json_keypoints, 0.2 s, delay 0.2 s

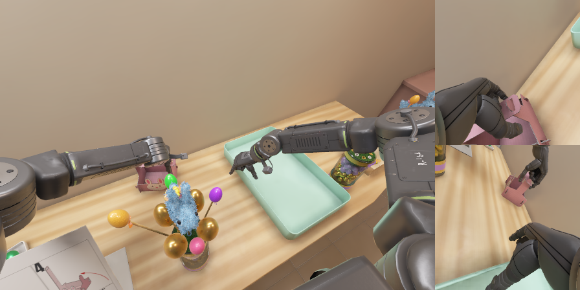R 496 -273 67, -7 -8 -99, 62 78 -10, 60, tips 13 -11 103, 12 87 105, 5 36 62, -8 34 56, -18 33 50. L 613 -22 105, 0 0 -100, -99 14 0, 29, tips 13 -11 105, 13 -68 106, 5 -37 62, -8 -34 56, -18 -33 50. Base. Head -21 46. Camera 130 -31 669, 65 -25 -72, -36 -93 0
{"right": {"points": [503.8, -263.4, 186.4, 471.5, -304.1, 71.1, 520.5, -242.0, 62.9], "thumb": [12.7, -10.7, 103.2], "index": [12.5, 86.7, 104.5], "middle": [5.1, 36.2, 62.0], "ring": [-8.1, 33.7, 55.5], "little": [-17.8, 32.9, 50.1]}, "left": {"points": [613.4, -21.7, 224.9, 588.9, -18.8, 104.9, 637.2, -25.5, 104.8], "thumb": [12.7, -10.9, 104.7], "index": [12.8, -67.6, 105.6], "middle": [5.0, -36.9, 62.1], "ring": [-8.0, -33.5, 55.6], "little": [-17.7, -32.5, 49.8]}, "base": [0.0, 0.0, 0.000], "head": [-0.367, 0.796]}

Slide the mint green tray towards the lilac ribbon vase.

{"right": {"points": [498.4, -220.9, 164.8, 466.6, -261.9, 49.5, 515.6, -199.6, 41.4], "thumb": [12.7, -10.5, 103.9], "index": [12.3, 89.3, 103.7], "middle": [5.1, 36.1, 62.0], "ring": [-8.2, 33.6, 55.8], "little": [-17.3, 32.9, 50.1]}, "left": {"points": [613.1, -21.6, 226.5, 588.2, -18.7, 106.6, 637.4, -25.4, 106.4], "thumb": [12.8, -10.9, 104.7], "index": [13.0, -67.4, 105.6], "middle": [5.0, -37.0, 62.2], "ring": [-8.1, -33.4, 55.2], "little": [-17.3, -32.7, 49.5]}, "base": [0.0, -0.2, 0.000]}
